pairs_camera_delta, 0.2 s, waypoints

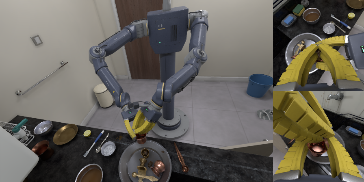R 21 226 673, 44 72 -54, -90 37 -24, 47. L 1 200 651, -52 81 26, -41 -51 76, 0. Camera 717, -16 -78 -61

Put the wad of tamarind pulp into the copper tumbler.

R: position x=+0 y=+0 z=+0 grip=-5 | L: position x=+0 y=+1 z=+1 grip=+23
